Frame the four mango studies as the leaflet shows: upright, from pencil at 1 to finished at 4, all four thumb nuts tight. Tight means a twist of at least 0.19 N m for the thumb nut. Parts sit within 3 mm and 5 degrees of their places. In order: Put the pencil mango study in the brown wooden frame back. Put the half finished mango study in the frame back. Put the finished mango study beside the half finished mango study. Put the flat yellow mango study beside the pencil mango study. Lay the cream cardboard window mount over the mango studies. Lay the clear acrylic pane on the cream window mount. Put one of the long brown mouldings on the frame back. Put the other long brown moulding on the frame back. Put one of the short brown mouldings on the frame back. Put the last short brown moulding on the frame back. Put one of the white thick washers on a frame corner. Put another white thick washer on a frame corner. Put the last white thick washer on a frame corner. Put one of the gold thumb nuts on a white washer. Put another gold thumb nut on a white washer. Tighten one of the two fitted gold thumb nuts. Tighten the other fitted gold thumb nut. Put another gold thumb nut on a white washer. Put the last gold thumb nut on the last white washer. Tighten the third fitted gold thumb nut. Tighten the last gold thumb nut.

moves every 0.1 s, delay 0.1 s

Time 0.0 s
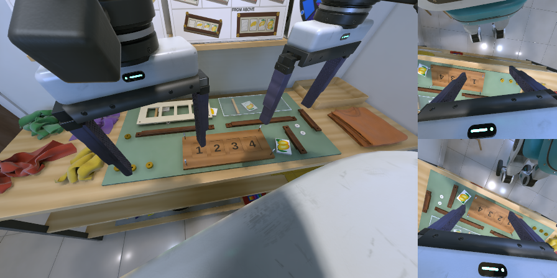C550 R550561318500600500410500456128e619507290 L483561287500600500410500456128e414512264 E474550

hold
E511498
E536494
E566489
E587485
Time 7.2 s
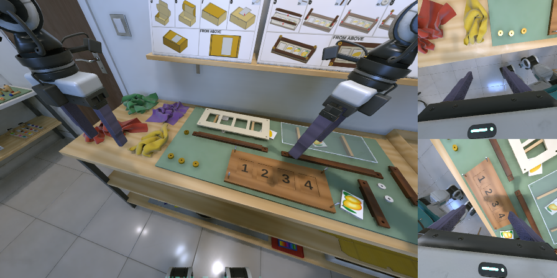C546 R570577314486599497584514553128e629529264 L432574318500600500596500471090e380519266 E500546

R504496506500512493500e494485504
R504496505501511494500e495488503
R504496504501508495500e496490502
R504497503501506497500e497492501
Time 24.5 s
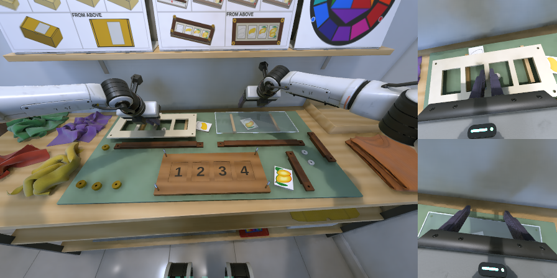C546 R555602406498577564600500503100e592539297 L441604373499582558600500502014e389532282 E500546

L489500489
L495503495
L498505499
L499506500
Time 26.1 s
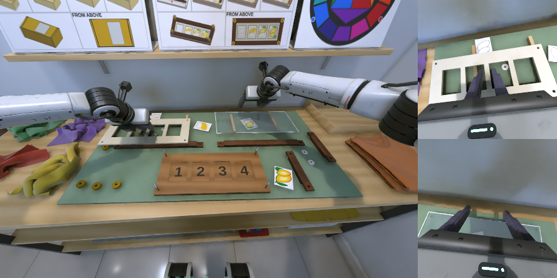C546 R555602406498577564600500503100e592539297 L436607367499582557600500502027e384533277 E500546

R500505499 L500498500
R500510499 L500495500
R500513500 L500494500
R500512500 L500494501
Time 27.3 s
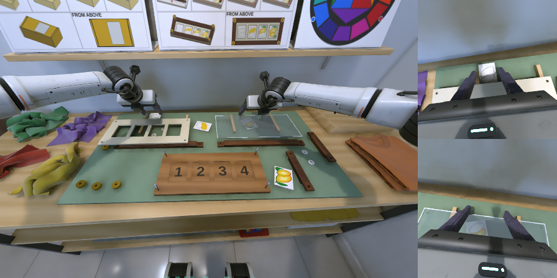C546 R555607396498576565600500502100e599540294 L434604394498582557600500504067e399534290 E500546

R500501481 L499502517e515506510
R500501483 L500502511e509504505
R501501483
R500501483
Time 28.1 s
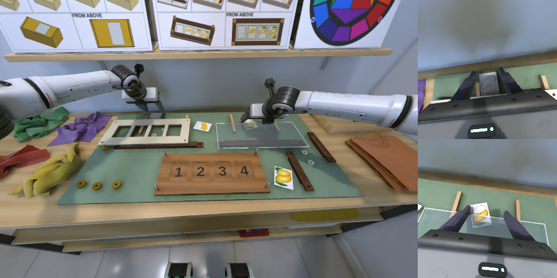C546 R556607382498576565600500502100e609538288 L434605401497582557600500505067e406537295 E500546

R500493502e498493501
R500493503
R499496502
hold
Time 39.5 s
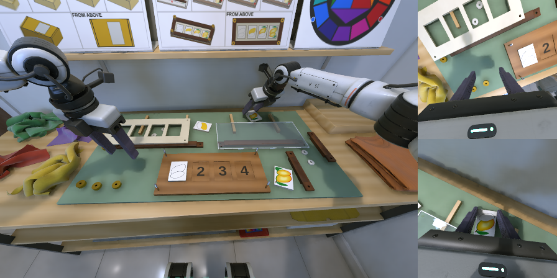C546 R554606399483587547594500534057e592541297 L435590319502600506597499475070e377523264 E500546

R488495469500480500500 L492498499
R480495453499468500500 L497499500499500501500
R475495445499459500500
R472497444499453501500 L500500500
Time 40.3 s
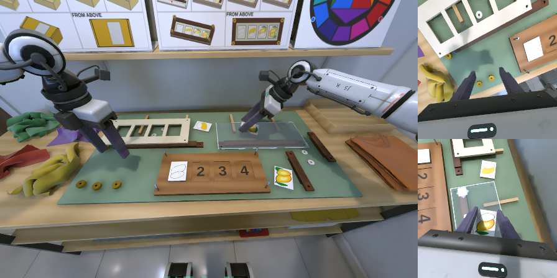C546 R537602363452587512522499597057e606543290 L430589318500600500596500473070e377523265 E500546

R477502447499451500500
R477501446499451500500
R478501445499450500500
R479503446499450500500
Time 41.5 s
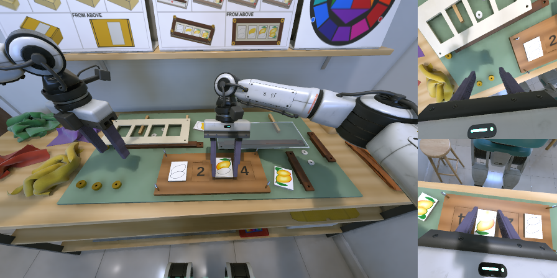C546 R515605308500587450400500499057e578545302 L430589318500600500596500473070e377523265 E500546

hold
hold
hold
hold
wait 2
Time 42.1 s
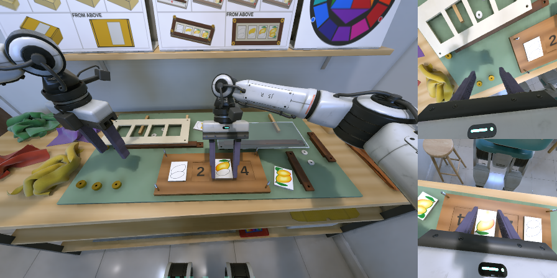C546 R514605307501586450400500498057e577546302 L430589318500600500596500473070e377523265 E500546

R500503501502500498500
R500506501504500497500
R500506501
R500504500
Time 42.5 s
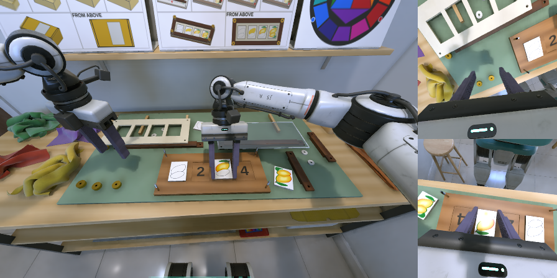C546 R514607308503588452400503498057e577545302 L430589318500600500596500473070e377523265 E500546

R499503499
R499502498
R499502498499500501500
R499502499497500503500
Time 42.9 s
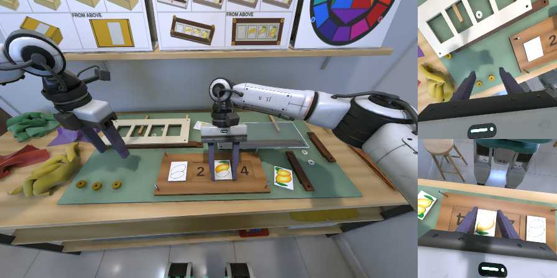C546 R514608307503588453400503498057e577546302 L430589318500600500596500473070e377523265 E500546

hold
hold
hold
R499501500500500501514
R499501500500500501513
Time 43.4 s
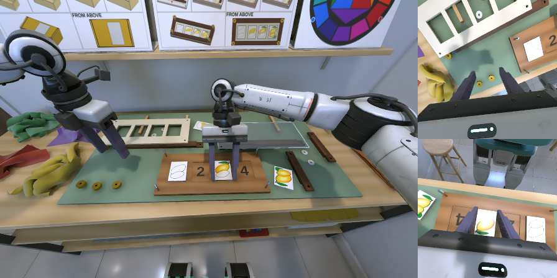C546 R514608307502587451400500497057e577547302 L430589318500600500596500473070e377523265 E500546

hold
hold
hold
hold
R501498500 L501502506500499500493
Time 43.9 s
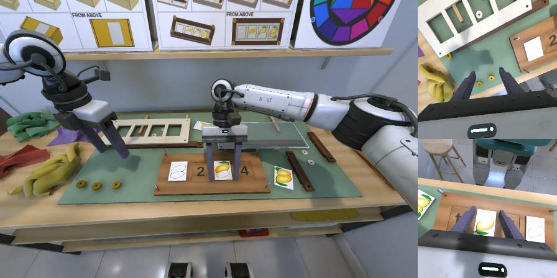C546 R514609307501587450400500497070e577547302 L430589318500600500596500473070e377523265 E500546

R501494500 L502505516501497500500
R508487500502502500500 L504509531503495499500
R520480501506504500500 L505513547504492499500
R534477502510507500500 L507516558505489499493
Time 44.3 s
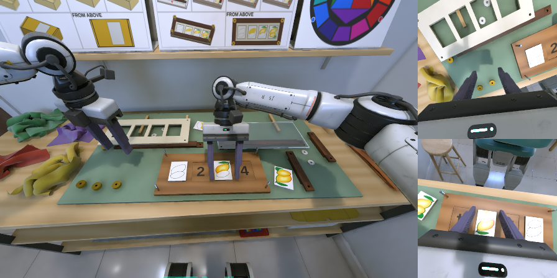C546 R516606307501588452400500498070e580545301 L431591325501600502597500477063e380523269 E500546

R547477502514510499500 L508518562506489500500e528502532
R556484502516511498500 L507517558506490500493
R559495502516512498500 L506513550506491500500
R557506503515511497500e554495459 L504511540505492500493
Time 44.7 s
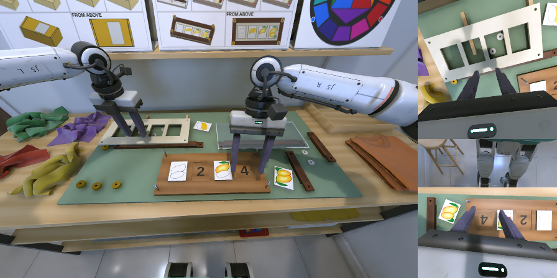C546 R534597308496596471401500512070e603538292 L434598350500600508600500492049e392525283 E500546

R553513503514510496500 L503508531504494500500
R545514502512509496500 L501505521503497500493
R535512501509507497500 L501502514503498500500
R525508500506505498500 L500501508502499500497
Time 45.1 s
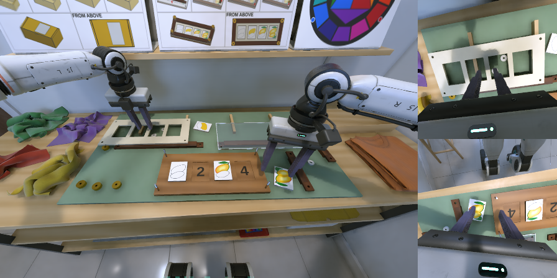C546 R557601309497600493404500527070e623538275 L435602364500599512600500501035e400528290 E500546

R516505500504503498500
R508503501 L500500501
hold
hold
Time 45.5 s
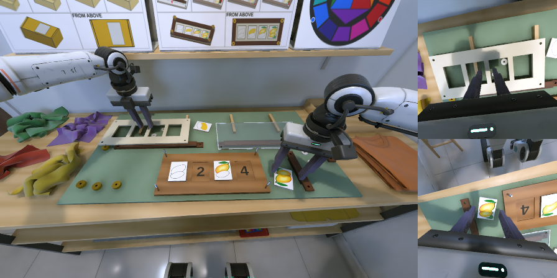C546 R565604309500600500405500532070e628539268 L435603366500599514600500502032e401528291 E500546

hold
hold
hold
R501505500
R501512500
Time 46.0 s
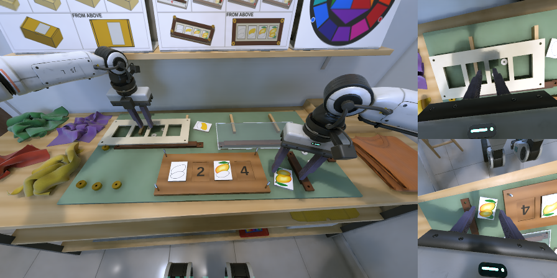C546 R565604309500600500405500532070e628539268 L435603366500599514600500502032e401528290 E500546

R501516500
R500517501
R500513501
R500508500
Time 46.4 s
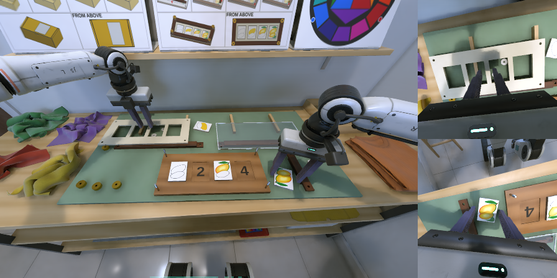C546 R565610310500600499405500532070e628542268 L435602366500599514600500502032e401528290 E500546

R500504500
hold
hold
R500499500501500500493
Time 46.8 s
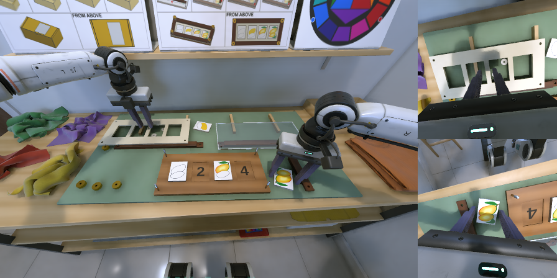C546 R565612310500600500405500532070e628542268 L435602366500599514600500502032e401528290 E500546

hold
R500500500
hold
R500500500499500500493
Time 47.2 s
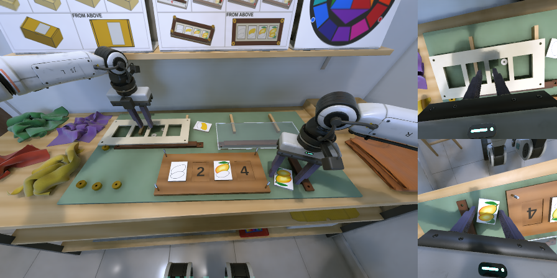C546 R565612310500600500405500532066e628542268 L435602366500599514600500502032e401528290 E500546

R500500500499500500493
R500500500500500500493
hold
hold
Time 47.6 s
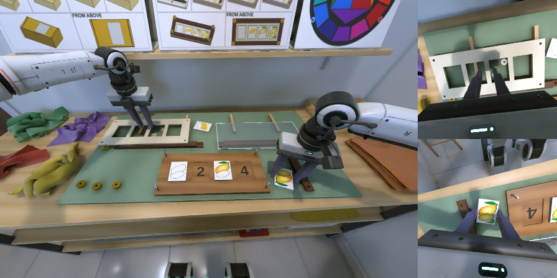C546 R565612310500600500405500532057e628542268 L435603366500599514600500502032e401528290 E500546

R500500500500500500493
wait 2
R498495500500504500500
R496489501500510500500
R491481502500523500500
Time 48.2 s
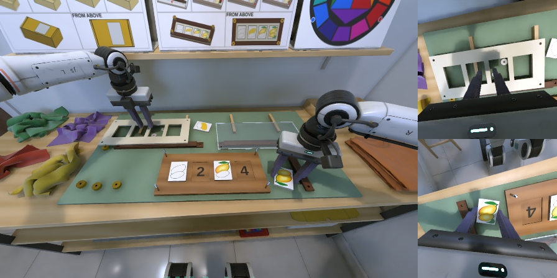C546 R565611310500600500407500536057e628542268 L435603366500599514600500502032e401528290 E500546

R486475503500536500500e491488512
R482473504500544500500e487485516
R481475504500547500500e488487515 L500501500
R480482503500548500500e487490515
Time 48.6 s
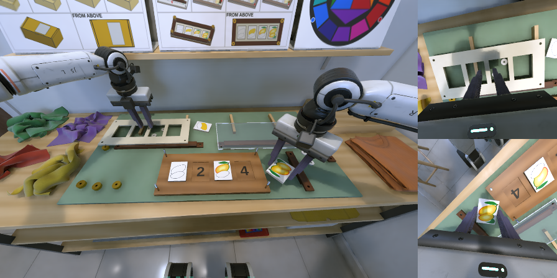C546 R559600311500600500440500580057e624537273 L435602366500599514600500502032e401528291 E500546

R480489503500549500500
R481495504500549500500
R481498504500549501500
R480501504500549501500
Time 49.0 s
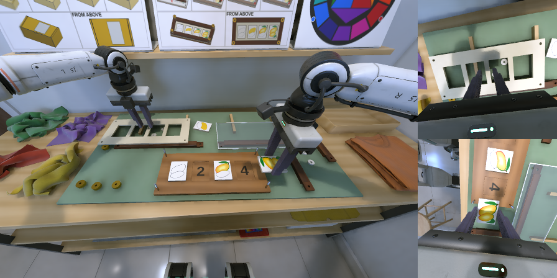C546 R550596313500600500509500600057e618534279 L435602366500599514600500502032e401528290 E500546

R480504504500548500500e485495513
R481508504500548500500
R481512504501548500500
R482516503501546500500
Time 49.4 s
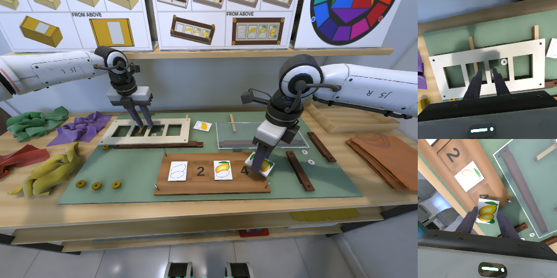C546 R542598314500600500573500569057e612533285 L435602366500599514600500502032e401528291 E500546

R483517503500542500500
R486516503500535501500
R489513502500527501500
R493508501501518500500
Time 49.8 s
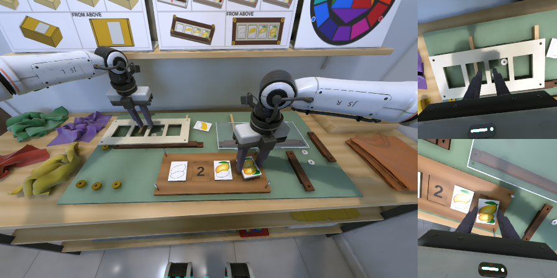C546 R535605316500600500598500517057e606535290 L435602366500599514600500502032e401528290 E500546

R496505501500511500500
R498502500500505500500
R499501500500502500500
R500500500
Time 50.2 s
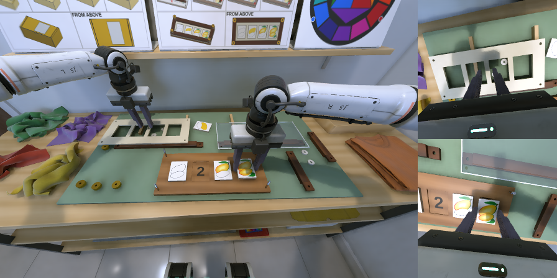C546 R533607316500600500600500503057e604536291 L435602366500599514600500502032e401528290 E500546

hold
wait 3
R501501501501500498500
R502503503503500497500
R501504502
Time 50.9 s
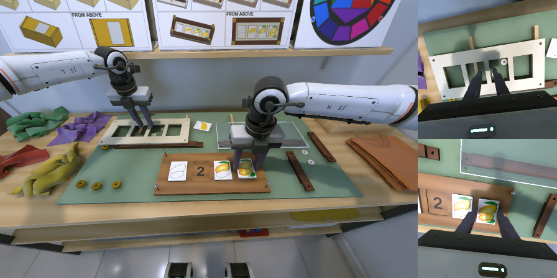C546 R533607316502600501600498502057e604536291 L435602366500599514600500502032e401528290 E500546

R500504500
R499503499
R498501498
R499502499498500501500
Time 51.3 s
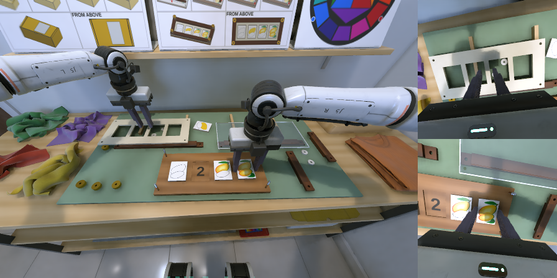C546 R533609316502600503600498502057e603537292 L435602366500599514600500502032e401528290 E500546

R500503500497500503500
Re503499498
hold
hold
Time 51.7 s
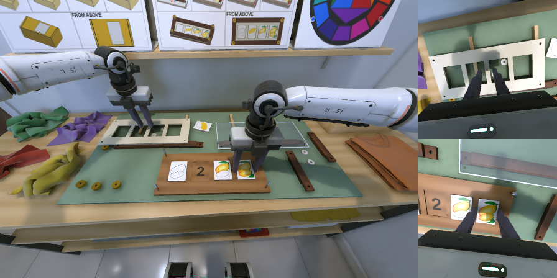C546 R533610316500600500600500502057e604537291 L435602366500599514600500502032e401528291 E500546

hold
R500500500500500500515
R500500500500500500510
hold
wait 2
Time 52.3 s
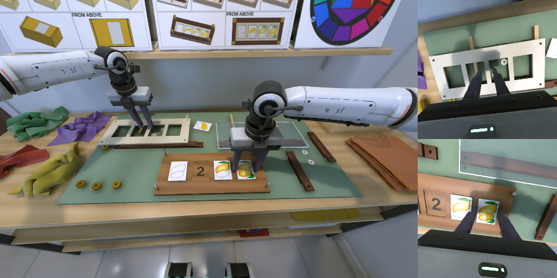C546 R533610316500600500600500502069e604537291 L435602366500599514600500502032e401528291 E500546

hold
hold
R500497500
R500492500
R497487504501501500500
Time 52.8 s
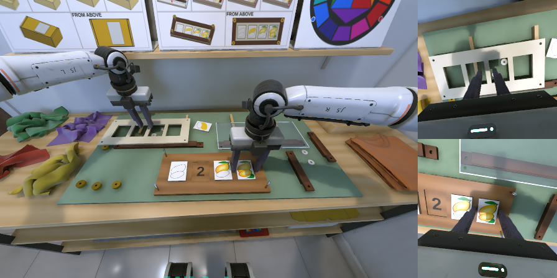C546 R533609316500600500600500502067e604536291 L435602366500599514600500502032e401528290 E500546

R493484511503502500517
R482487527507504500500
R472492544511506500500
R464495556514508499500
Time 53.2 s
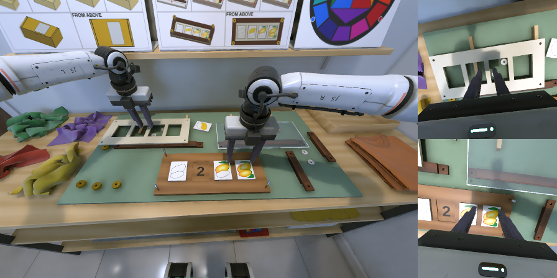C546 R528603325500600507600500498068e600534293 L435602366500599514600500502032e401528291 E500546

R460497562515510499500
R460498563516510498500
R461499562516509498500
R464500558516509498500
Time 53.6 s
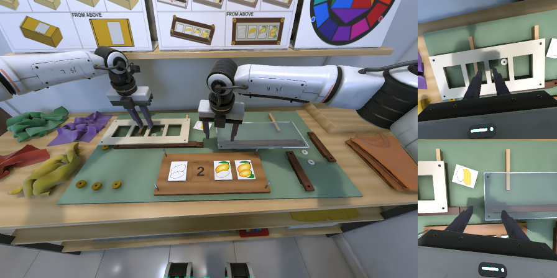C546 R511602351505596528599499484084e579533301 L435602366499599514600500502032e401528290 E500546

R467500553515508498500
R473500544513506498500
R479501534510505498500
R487501522507503498500
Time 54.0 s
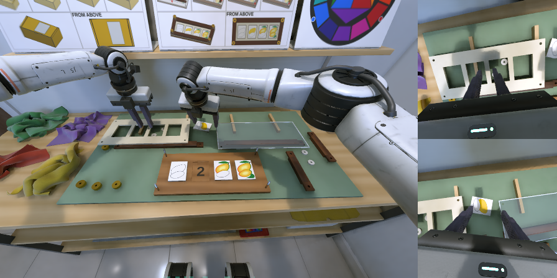C546 R498602371513589543596500473084e556535303 L435602366500599514600500502032e401528290 E500546

R492500513504501499500
R497500506
hold
R500500500501500500500
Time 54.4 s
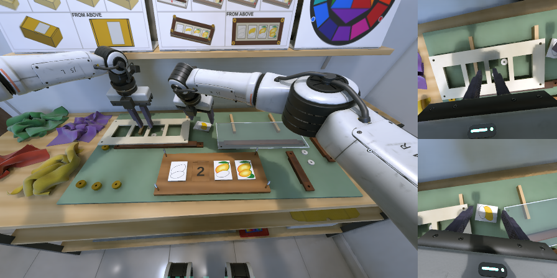C546 R495602376515587547596500471084e546537301 L435602366500599514600500502032e401528290 E500546

hold
hold
hold
R500506501
R500513500
